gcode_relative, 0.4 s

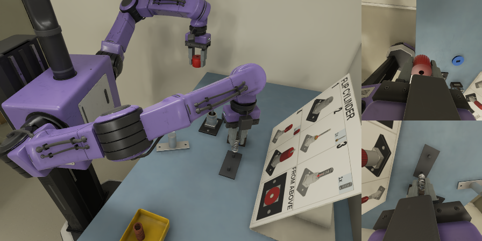R 584 -43 85, 0 0 -100, -96 -29 0, 19. L 431 347 161, 0 0 -100, 92 -39 0, 44. Base. Camera 494 -570 574, -12 77 -62, 99 13 -3

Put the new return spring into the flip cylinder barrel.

T1 G91 G1 X-25.4 Y52.0 Z60.3 A0.0 B0.0 C0.0 S0.2
T2 G91 G1 X0.0 Y0.0 Z0.0 A0.0 B0.0 C0.0 S33.7
